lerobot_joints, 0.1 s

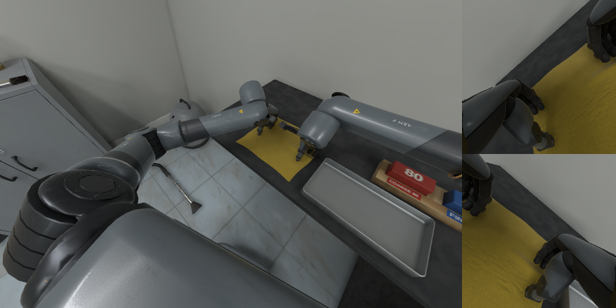R joints 79 48 -76 100 -130 84 -88, 568 -60 16, 1 -1 -100, 94 -35 2, 42, tips 16 7 123, 25 67 124, 6 66 124, -14 63 121. L joints 42 44 -43 105 40 -69 35, 637 114 16, 3 0 -100, -94 35 -2, 47, tips 16 -3 123, 25 -66 124, 6 -66 124, -14 -63 121. Torso joints 532. Base. Camera 116 33 479, 55 27 -79, 44 -90 0
{"right_j1.pos": 78.7, "right_j2.pos": 48.4, "right_j3.pos": -76.1, "right_j4.pos": 99.7, "right_j5.pos": -129.6, "right_j6.pos": 83.7, "right_j7.pos": -88.3, "right_grip.pos": 44, "right_thumb_x.pos": 16.2, "right_thumb_y.pos": 7.5, "right_thumb_z.pos": 123.4, "right_index_x.pos": 25.3, "right_index_y.pos": 66.5, "right_index_z.pos": 124.3, "right_middle_x.pos": 5.6, "right_middle_y.pos": 65.7, "right_middle_z.pos": 124.4, "right_ring_x.pos": -14.0, "right_ring_y.pos": 63.2, "right_ring_z.pos": 121.2, "left_j1.pos": 41.6, "left_j2.pos": 44.5, "left_j3.pos": -43.2, "left_j4.pos": 104.5, "left_j5.pos": 39.7, "left_j6.pos": -68.7, "left_j7.pos": 34.9, "left_grip.pos": 48, "left_thumb_x.pos": 16.4, "left_thumb_y.pos": -3.0, "left_thumb_z.pos": 123.2, "left_index_x.pos": 25.2, "left_index_y.pos": -65.6, "left_index_z.pos": 124.4, "left_middle_x.pos": 5.6, "left_middle_y.pos": -66.4, "left_middle_z.pos": 124.3, "left_ring_x.pos": -14.0, "left_ring_y.pos": -63.2, "left_ring_z.pos": 121.1, "t1.pos": 531.9, "forward.pos": 0.0, "left.pos": 0.0, "turn_left.pos": 0.0}

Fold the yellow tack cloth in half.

{"right_j1.pos": 78.6, "right_j2.pos": 48.4, "right_j3.pos": -76.3, "right_j4.pos": 99.2, "right_j5.pos": -130.0, "right_j6.pos": 83.3, "right_j7.pos": -88.5, "right_grip.pos": 26, "right_thumb_x.pos": 16.3, "right_thumb_y.pos": 12.6, "right_thumb_z.pos": 123.5, "right_index_x.pos": 25.3, "right_index_y.pos": 62.5, "right_index_z.pos": 124.3, "right_middle_x.pos": 5.6, "right_middle_y.pos": 60.7, "right_middle_z.pos": 124.4, "right_ring_x.pos": -14.0, "right_ring_y.pos": 57.2, "right_ring_z.pos": 121.2, "left_j1.pos": 41.8, "left_j2.pos": 44.1, "left_j3.pos": -43.4, "left_j4.pos": 103.6, "left_j5.pos": 39.6, "left_j6.pos": -68.1, "left_j7.pos": 34.6, "left_grip.pos": 30, "left_thumb_x.pos": 16.6, "left_thumb_y.pos": -6.9, "left_thumb_z.pos": 123.4, "left_index_x.pos": 25.2, "left_index_y.pos": -61.6, "left_index_z.pos": 124.4, "left_middle_x.pos": 5.6, "left_middle_y.pos": -62.4, "left_middle_z.pos": 124.3, "left_ring_x.pos": -14.0, "left_ring_y.pos": -58.2, "left_ring_z.pos": 121.1, "t1.pos": 531.7, "forward.pos": 0.0, "left.pos": 0.0, "turn_left.pos": 0.0}
